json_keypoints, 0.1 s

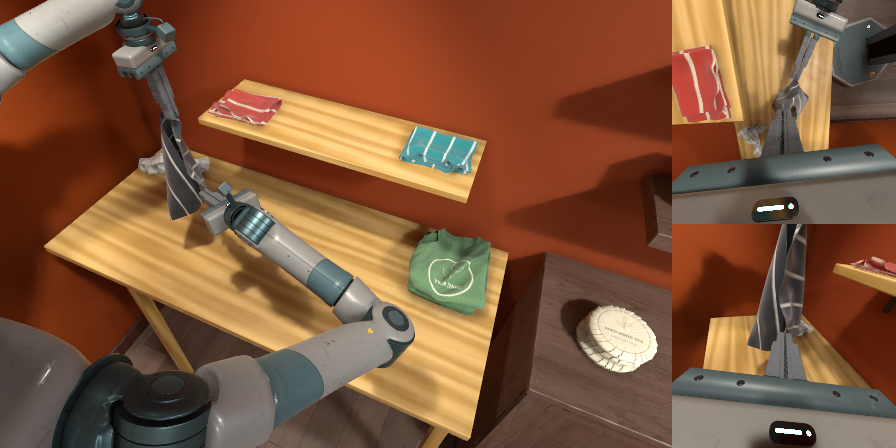R 650 10 249, 56 76 -32, 81 -59 1, 2. L 699 71 453, 3 -7 -100, -99 13 -4, 2. Base. Camera -31 -462 983, 66 13 -74, 21 -98 2
{"right": {"points": [582.7, -81.7, 287.4, 641.1, 16.3, 248.8, 658.8, 3.4, 248.9]}, "left": {"points": [695.8, 79.5, 572.3, 688.1, 72.5, 452.2, 709.9, 69.6, 453.0]}, "base": [0.0, 0.0, 0.000]}

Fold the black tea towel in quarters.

{"right": {"points": [580.4, -117.0, 326.0, 627.9, -23.5, 266.8, 645.1, -34.5, 266.8]}, "left": {"points": [700.7, 87.4, 565.4, 689.3, 72.1, 446.5, 709.1, 69.3, 446.6]}, "base": [0.0, -0.1, 0.000]}
